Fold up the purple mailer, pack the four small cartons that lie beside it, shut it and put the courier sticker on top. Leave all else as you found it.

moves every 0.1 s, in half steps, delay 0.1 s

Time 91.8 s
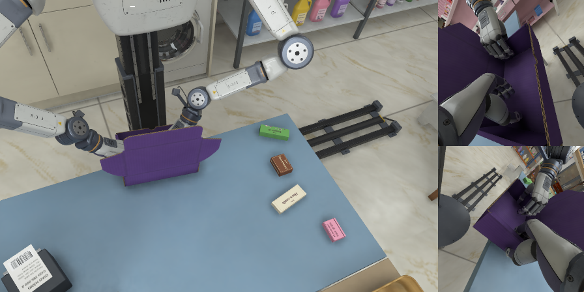C555 R440748401506598483595500532005t515540622i521560624m504559624r488560620l473561610e366638376 L481749417505599485575506566042t515487626i522427626m504432626r487431621l472429609e568661453

R525502462t499502499 L497430499500504500500i500503500
R547504430500496500500t499503499r500501501l500498500 L511434490t500495499
R566504404t499505499i500499500m500496499 L527444480501504502500e529444485
R577506388500494500500t499507498i500497499 L541464471499506504500e531444493
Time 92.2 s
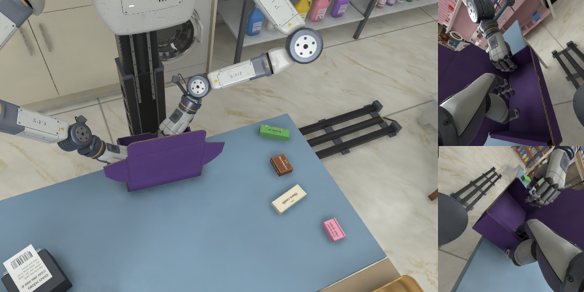C555 R443748396506598483595500532007t515538623i520560624m504560624r487561621l473561610e370637373 L480736417505599485577506564031t515477625i521431626m504432626r487431621l472429609e573653449

R578504385500494500500t500508498i500496499r500499500 L547482466500508506500m500499500r500499500
R576504386500494500500m501495498 L551494465500508506500
R575504388500496500500r500498500l500499499 L551496465499508504500
R574504391500496500500t500508497l500498499 L551498465498508505500
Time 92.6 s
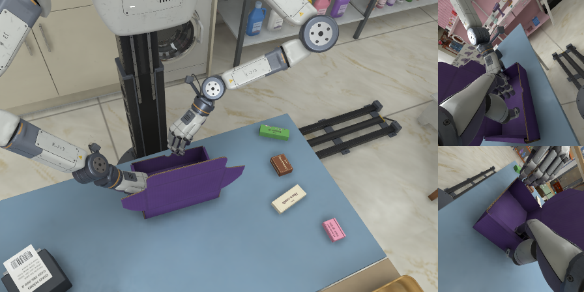C555 R460749370507598484593500537006t515539623i520559624m504559624r487561621l472559610e386636366 L490729410500599485579509560029t515476625i521431626m504431626r487430621l472429609e579642449

R574504391498494501500i500496499 L552500462498508505500
R561502410r500498499l500499500 L552500462500508506500
R544504438497496499500 L552500462500508506500l500499500
R519508470487498488500 L551498465499508504500
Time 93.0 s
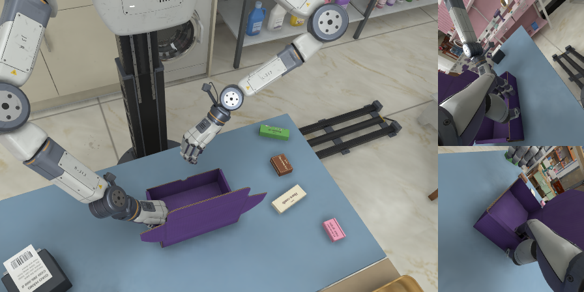C555 R473750351507599484592500540006t515539623i520559624m504559624r487560621l472558609e402639363 L498729404497599483582512556030t515476625i521431626m504431626r487430621l472429609e583635450

R502512495473496478500 L549498465498508505500
R492514507462496471500t499507498i500497499m500496499r501500500 L550498463498508505500
R492518507460496470500t500508498l501499500 L550498463499508504500
R494524506460496472500 L552498462499508504500
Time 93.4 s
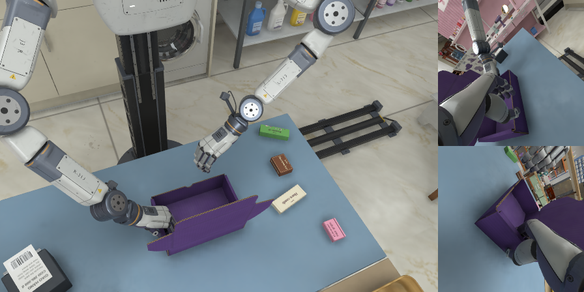C555 R478751346520593470590495543005t514539623i521559624m504559624r487559621l472558609e395648368 L510729395491598483585517550030t515476625i521431626m504431626r487430621l472428609e584630450

R493526505461496474500 L554500462500506506500i500499500
R491522503473498484500t502509497i500497499l501498499 L552502462500506506500
Rt503510497 L550500463499508504500
Rt503512496i500496499l500499500 L552500460499508504500
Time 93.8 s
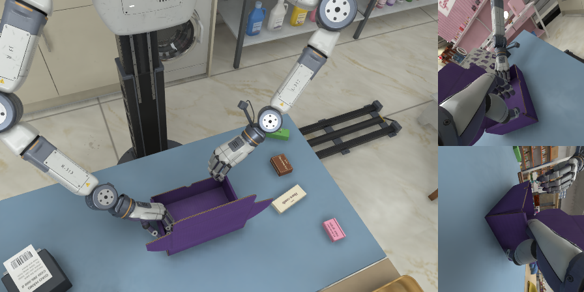C555 R477753346535580451588490546006t514538623i521559624m504558625r488559621l472558609e383664383 L521728388486598483587520546030t515476625i521430626m504431626r487430621l472428609e584626448

R499512503t503509497i500496499m500497499 L551500458499508504500
R509506507t501503499i500499500m500499500 L552500460500508506500
R519500512500498500500t500499500i500501500m500501500r500501500l500501500 L549502464500508506500
R521492512505498502500t500498500i500504500m500503500r500503500l500503500 L539512471499506504500
